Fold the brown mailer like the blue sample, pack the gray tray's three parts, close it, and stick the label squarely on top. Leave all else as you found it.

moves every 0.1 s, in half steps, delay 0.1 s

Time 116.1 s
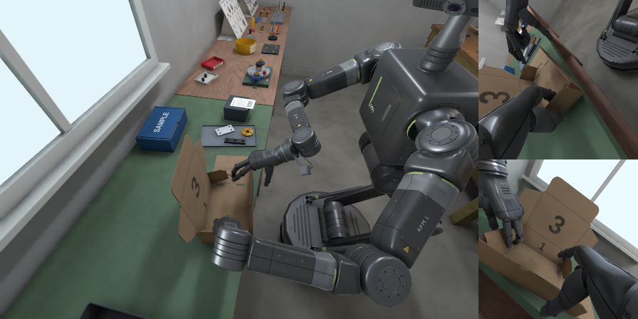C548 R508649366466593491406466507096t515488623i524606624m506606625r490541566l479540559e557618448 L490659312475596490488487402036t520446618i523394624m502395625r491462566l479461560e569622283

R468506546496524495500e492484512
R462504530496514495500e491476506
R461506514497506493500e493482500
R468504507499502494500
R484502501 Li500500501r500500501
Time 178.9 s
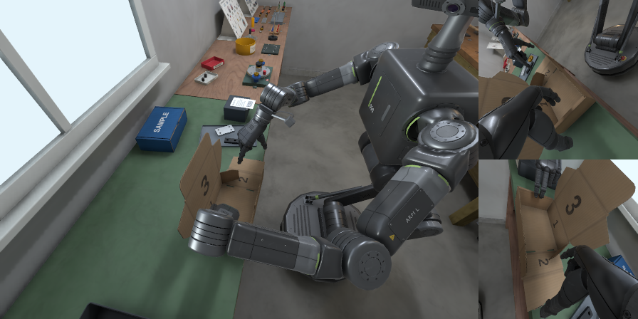C548 R512646391508600505416509446072t515488623i515606623m506544574r491541566l479539559e564629464 L488645315478597494466487407075t515498625i524408625m507408625r490460567l479461560e559615289

L510494546496466488500e501506503
L512494547495466487500
L512496547497466486500
L511508544501468488500
L509524540504470491500
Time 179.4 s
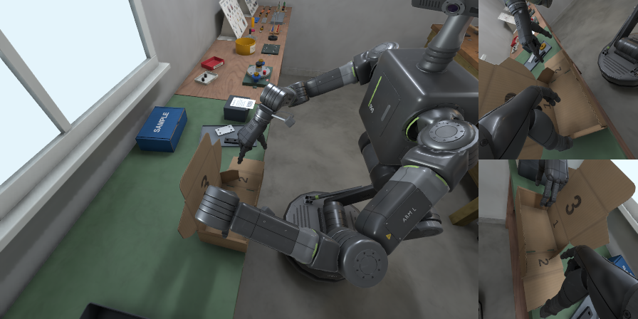C548 R512646391508600505416509446072t515488623i515606623m506544574r491541566l479539559e564629464 L490645326492599487492487401075t515498625i524408625m507408625r490460567l479461560e559617291

L507554532510474492500
R502498501 L506580523517478497500
R491504503500504500500 L505586513517484500500
R479514503500506500500 L504572508513490502500
R480536501500508500500 L502554504
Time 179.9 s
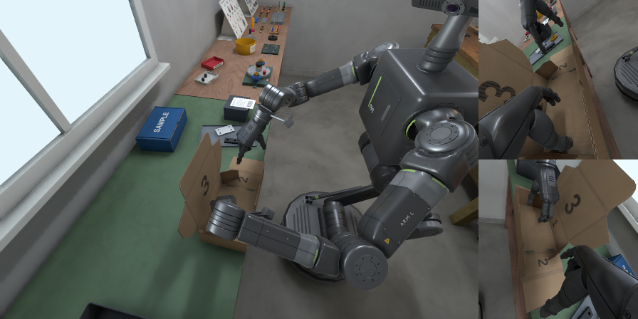C548 R510647391508600504416509447072t515488623i515606623m506544574r491541566l479539559e564629464 L492661332498600497511497401075t515498625i524408625m507408625r490460567l479461560e564627291

R490560500500506500500 L502542504
R501552503 L503526502
R503524502
L503518499m499498501
hold
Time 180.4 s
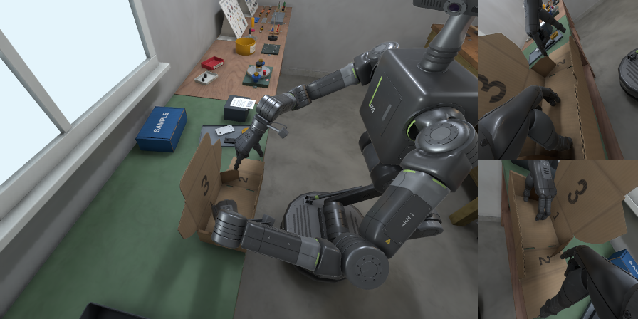C548 R509656391508600504414509450072t515488623i515606623m506544574r491541566l479539559e566632463 L492667333497600500512500401075t514499624i524409625m507410625r490460567l479461560e566630292

Lt501499500
hold
Lm499497501
R498496503 Lt501499500
R499496504
R499496504
Lt502499500m499496501
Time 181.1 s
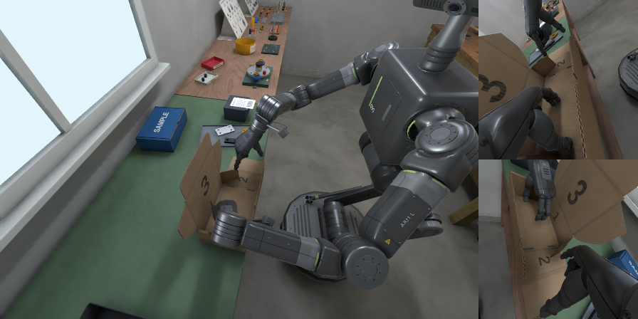C548 R509656391508600504414509450072t515488623i515606623m506544574r491541566l479539559e566632463 L492667333497600500512501401075t515499624i524408625m507409625r490460567l479461560e566630292

hold
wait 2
R501498496502500501500 Li500500501
R503498468506500502500 Lm499495502
R501498438511500502500 Lt502499501
R489496420515498503500e471466422
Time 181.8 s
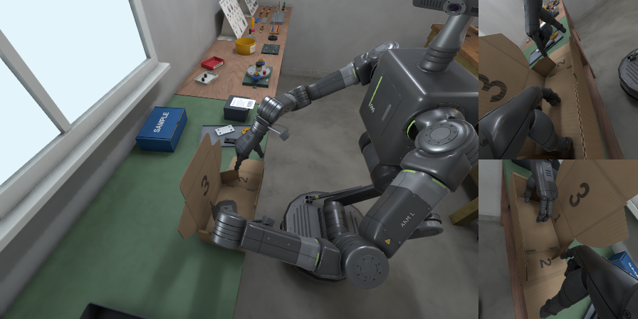C548 R509656385507599508414510450072t515488623i515605624m506544574r491541566l479539559e564631457 L492667332497600501512501401075t515498624i524408626m507409626r490460567l479461560e566630292

R475496423518498502500e461442422 Lt502499501
R459496436518498502500e459422433
R451496454516498501500e464420439 Lt501497500i500498500m499500500r500500499
R444496469515498503500e475424441 Lt500491500i499501500m500504500r500500497l500499498
R444496479512498503500e484438443 Lt501485500i499504500m500507499l501500497
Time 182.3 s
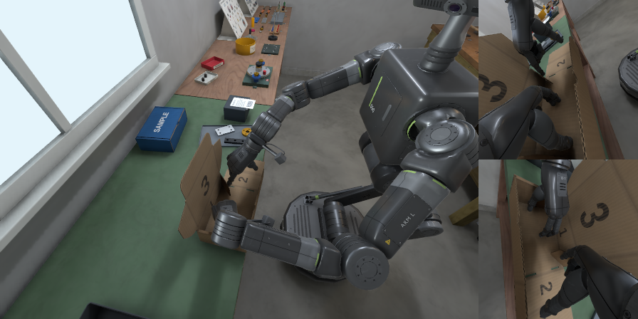C548 R499655371505597524415517451071t515488623i515604624m506544574r491541566l479539559e555613440 L492667332497600500512501401074t515498625i524408626m507409625r490460566l479461559e566630292

R458496491i500502499e490458464 Lt501483500i499506500m500508499r500500497l501500497
R478494500501500498500e493470485 Lt501486500i499505500m500505500r500500497l501500497
R523478506498500489500e489466516 Lt501492500m500499500r500500497
R561460513494498477500e483454542 Lt501497500i500505500m500496500r500500497l500500498
R581448527492496470500i500501500e482444565 Lt501500500i500503500r500500497l500500498
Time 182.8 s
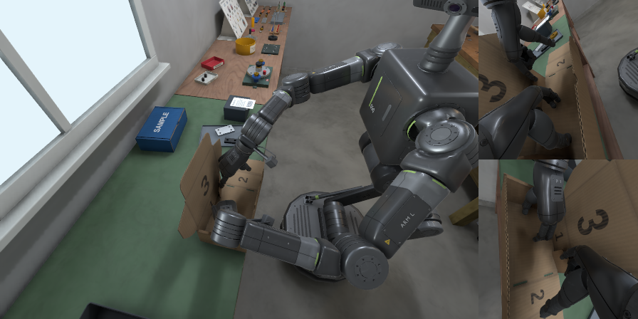C548 R497652369509596526416521450072t515488623i515605623m506544574r491541566l479539559e553605436 L492667332497600499512500401066t515492625i524408625m507415625r490460561l479461555e566630292

R585446539490496469500i500498501e485440579 Lt500501500m500497500r500499498l500499499
R589458544491498474500i500499501e491444584 Lt500501500i499501500m500497500r500498500
R595472546492498483500e498464581 Lt500502500r500499501l500500501
R600486542497498491500i500501500e505486574 Lr500500502l500500502
R602498538 Lr500500502l500501502
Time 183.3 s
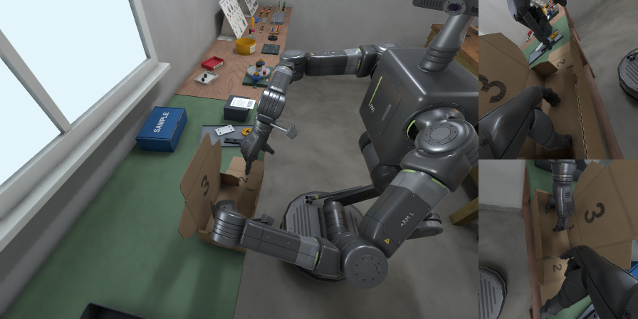C548 R522642379527594519423533446072t515488623i515605624m506544574r491541566l479539559e551592459 L492667333497600500512500401069t515494624i524409625m507410625r490459561l478460555e566630292

R590510525 Lt500503500r500500502l501500502
R573522511 Lr500500502l501500502
R544540503
R516550501 Lr500500501
R498542503 Ll500500501
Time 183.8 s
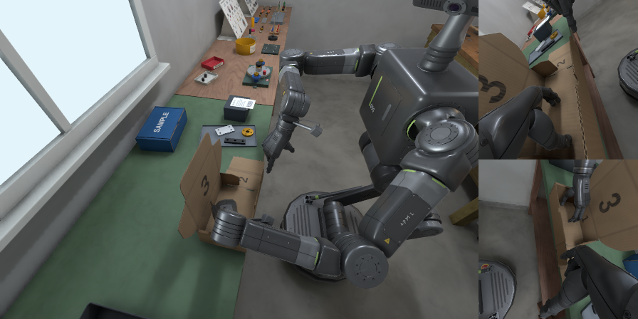C548 R537648382528594519423534446072t515488623i515605624m506544574r491541566l479539559e552595465 L492667333497600500512500401069t515494624i524409625m507410625r490459563l479460557e566630292

R482522505 Lr500500501
R450508509 Li500499500
R419502508e496492488
R410498482
R422498451
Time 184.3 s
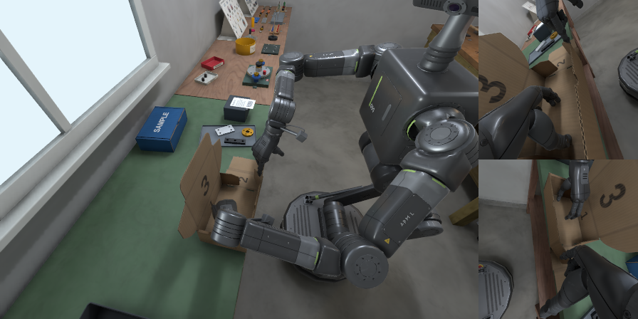C548 R526652383528594520423535446071t515488623i516604624m506544574r491541566l479539559e553598464 L492667333497600499512500401069t515494624i524409625m507410625r490459564l479460558e566630292

R454498425i499502499
R484498414i499503499
R515500421
R532500435i500504499
R527500465
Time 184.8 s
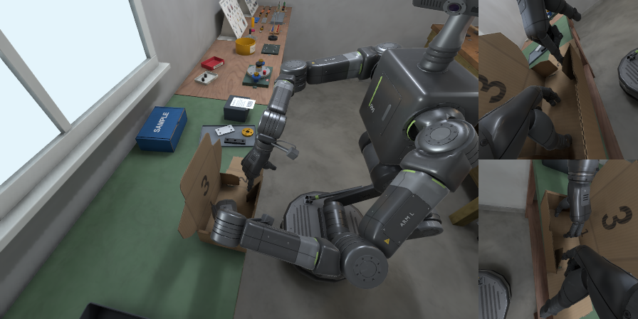C548 R520652365528594520423535446072t515488623i514605624m506544574r491541566l479539559e551598445 L492667333497600499512500401070t515494624i524409625m507410625r490459564l479460558e566630292

hold
R502498501i501501500
hold
hold
R503500499i501499501 L504510498
R508500498i501498501 L507502497
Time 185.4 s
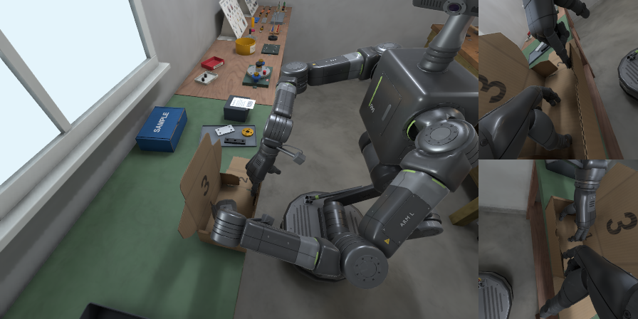C548 R522652362528594520423534446073t515488623i515608623m506544574r491541566l479539559e551598442 L492667333497600499512500401070t515494624i524409625m507410625r490459564l479460558e566630292

R517500497 L515500496
R524498497e499494502 L522500496m500500501
R529498496i502498501 L531500494
R528498498i502497501 L529502496
R520498499 L519510496t500502500m500499500r500500502l500500501
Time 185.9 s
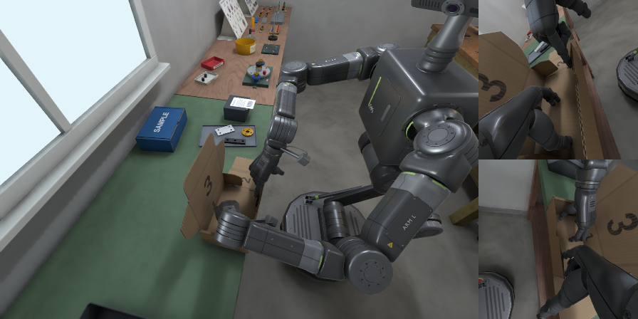C548 R526652361528594519423534446073t515488623i515607623m506544574r491541566l479539559e551597442 L495667332497600499512500401073t515497624i524408625m506409625r490459564l479460558e569630290

Ri501497501 L510516500
L506518499m500499501r500501501
Ll500501501
Li500500501
Ri500496501
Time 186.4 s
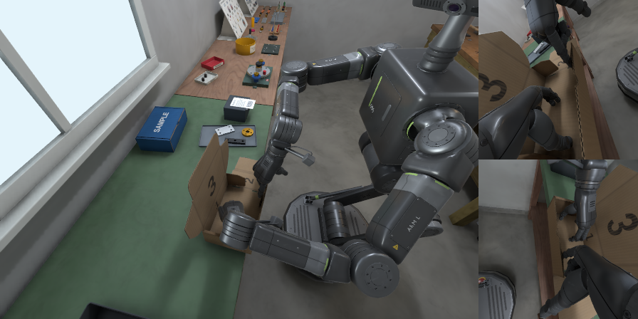C548 R528652361528594519423534446073t515488623i516607623m506544574r491541566l479539559e551597442 L497667332497600500512500401074t515497624i524409625m506409625r490460566l479461559e571631288

Ri500495501 Lt501502500
hold
Ri501495501 Lt501503500i500499500
Ri501494502
Ri501492503 Lm500498501
Ri501490503
Ri501489503 Lt501504500
Ri501489503
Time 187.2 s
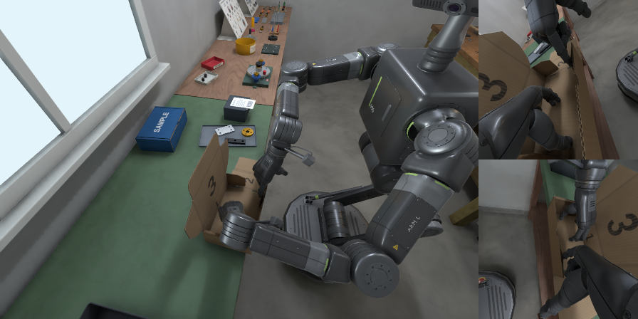C548 R528652361528594519423534446071t515488623i515604624m506544574r491541566l479539559e551597442 L497667332497600500512501401073t515497624i524409626m506409625r490460566l478461560e570631289

Ri501489503
R497496505499500502500t500507502i500491503 Lm499497501
R482484519495504507500t500510503i500491502r499500499 Li500498499
R476470532494506513500t500514503i500488502m500500497r499500497l500500498
R493460542495502518500t500519503i501484501r500500497l501500497 Lt501505499
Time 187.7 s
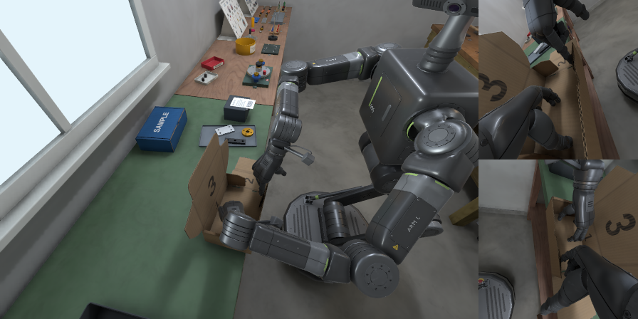C548 R527651362526595518422532447061t515493625i515595627m506544574r490541566l479539559e551597444 L497667332497600500512501401073t515497625i524409626m506409625r490460566l478461560e570631289

R523462545497500522500t500520502i501482500m500500497r500500497 Li500501500
R545482548496500527500t500513501i500489500m500500497r500500497l501501497 Lm500496501
R557506551497502529500t500485497i499519498m500500503r500500502l500500502
R566524555495502533500i499523498r500501503l500499502 L504518498m500496501
R569536552494504537500l500499503e510520553 Lt502503500m500495501
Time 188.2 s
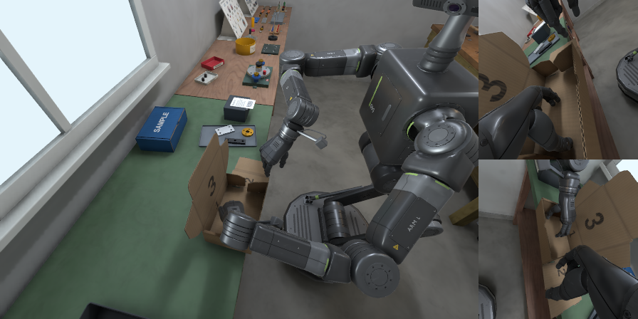C548 R532646373506599514416513447037t515511627i515582628m506544571r490540562l479540556e551594459 L497667332496600500512501401076t515499624i524408625m506409625r490460566l478461560e571631288

R562552545493504539500r500500502l500500502e511534530
R551568532496506538500e510550507
R538582519496508538500e512568486 Lt501501501i500501501
R526592508496508538500e515578471
R513594502496508538500e524592468
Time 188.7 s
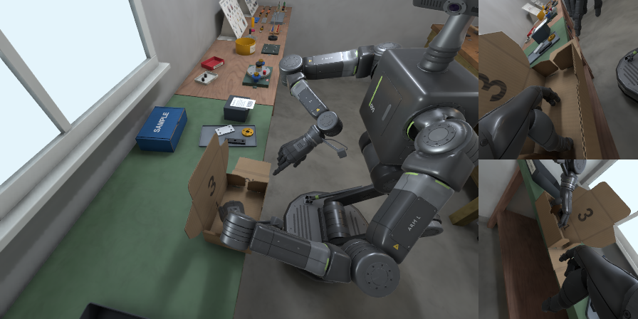C548 R545663383471595509415478452061t515495624i515598626m506544574r490540566l479539560e555609463 L497667331496600500512500401076t515499625i524408625m506408625r490460566l478461560e571631289

R502586501497508537500e536602476
R494572501497508532500e541594489
R479554505499506523500e539572503 Lt501501499i500502500m501495501
R455530513500502514500e531542526
R440502520e512508540
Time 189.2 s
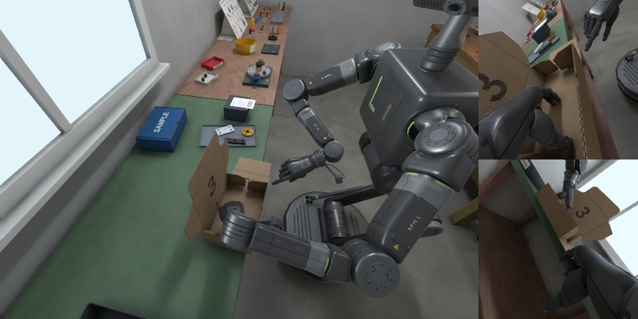C548 R544680383449585510420457458061t515495624i515598626m506544574r490540566l479539560e562627461 L497667331497600500512500401076t515499625i524407626m506408625r490460566l478461560e571631289

R453466519497494501500e494476540
R475438512495488497500e485454543 Lt501500500i500503500
R483428510490478493500e485438557
R483432510487470491500i499503499e489428570
R481436506486464488500
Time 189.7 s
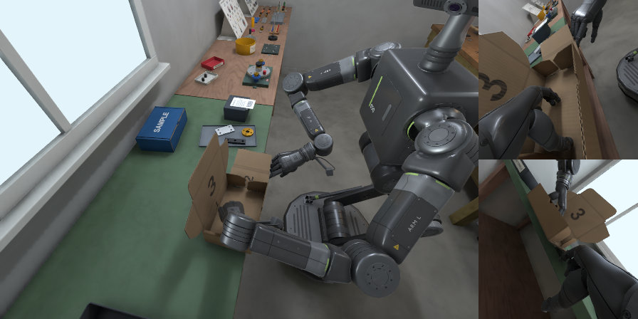C548 R535672386448585503424455452060t515495624i516596626m506544574r490540566l479539560e562621472 L497667331496600500513501401076t515499624i524408625m506408625r490460566l478461560e571631288

R480438501489462488500i499504499
R476436496492462487500 Lt500499500
R474436492495462487500i499503499e496406538
R471438492500462486500
R467438495503464485500 Li499502501m500496502
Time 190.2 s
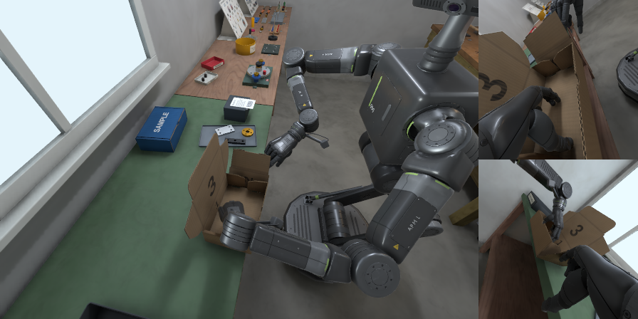C548 R530657385460590481438458434060t515495624i515598626m506544574r490540566l479539560e561601486 L497667331496600500513501401076t515499624i524408625m507408625r490460566l478461560e571631288

R466436496505464486500i500503499 Lt500498501
R468438497502468489500i500503499
R479460498502482494500
Li500501500
R500498500 Lt500498500
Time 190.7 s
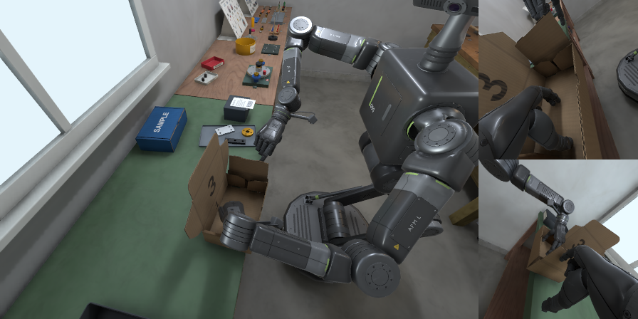C548 R523643384474593475454466418061t515495624i514599625m506544574r490540566l479539560e560574486 L497667331496600501513501401075t515499625i523409626m506408626r490460566l478461560e571631288

Ri501502500 Li500501499m500495501
Ri501501500 Lt500497500
R500500500e501512506
Re503534514 Li500499500
Re505554521 Li500498500
Ri501501500e506566519
